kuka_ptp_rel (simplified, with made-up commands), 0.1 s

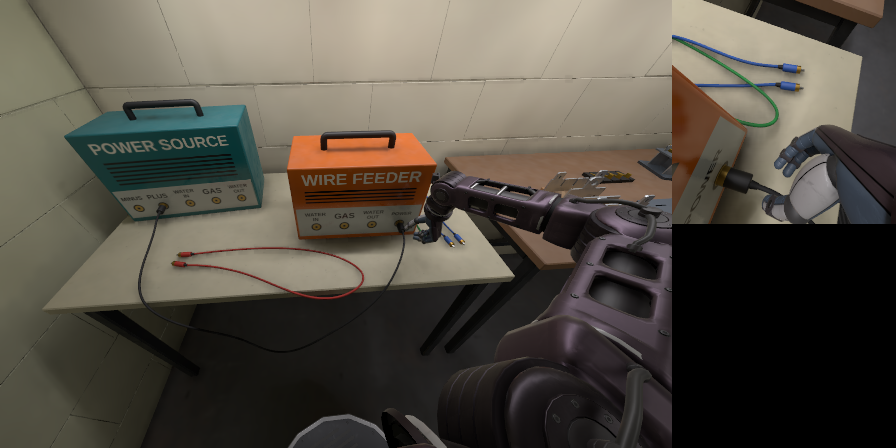R joints 100 86 -114 95 83 -68 147, 437 -463 886, 56 36 -74, -47 -60 -64, 27, tips 13 19 104, 20 60 105, 5 59 105, -8 34 56, -18 34 49. Torso joints 633. Base. Head -28 43. Camera 123 -42 1360, 65 -34 -68, -46 -89 0

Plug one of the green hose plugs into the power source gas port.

PTP_REL {A1 -0.04, A2 0.03, A3 0.41, A4 -0.62, A5 -0.49, A6 -1.37, A7 -6.08}
GRIP(27.2)
SET_little({little_x 0.2, little_y -1.0, little_z 1.1})
